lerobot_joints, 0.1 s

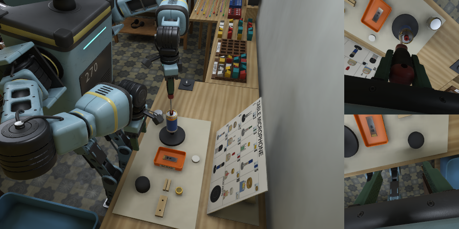R joints 118 52 -114 131 -89 76 -105, 334 -218 251, 0 -1 -100, 3 -100 1, 74. L joints 120 13 -102 100 -74 79 -73, 394 -6 329, 1 -1 -100, -38 93 -1, 31. Torso joints 501. Base. Camera 582 -687 889, -18 68 -71, 97 24 -2
{"right_j1.pos": 118.1, "right_j2.pos": 52.3, "right_j3.pos": -113.8, "right_j4.pos": 131.4, "right_j5.pos": -89.4, "right_j6.pos": 76.3, "right_j7.pos": -104.6, "right_grip.pos": 68, "left_j1.pos": 120.1, "left_j2.pos": 12.6, "left_j3.pos": -101.6, "left_j4.pos": 100.4, "left_j5.pos": -73.6, "left_j6.pos": 79.4, "left_j7.pos": -73.4, "left_grip.pos": 29, "t1.pos": 501.0, "forward.pos": 0.0, "left.pos": 0.0, "turn_left.pos": 0.0}

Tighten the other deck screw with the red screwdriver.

{"right_j1.pos": 118.0, "right_j2.pos": 52.2, "right_j3.pos": -113.9, "right_j4.pos": 131.3, "right_j5.pos": -89.5, "right_j6.pos": 76.2, "right_j7.pos": -104.7, "right_grip.pos": 68, "left_j1.pos": 122.3, "left_j2.pos": 11.7, "left_j3.pos": -104.2, "left_j4.pos": 100.1, "left_j5.pos": -71.7, "left_j6.pos": 77.2, "left_j7.pos": -46.8, "left_grip.pos": 0, "t1.pos": 501.6, "forward.pos": -0.1, "left.pos": -0.1, "turn_left.pos": 0.0}
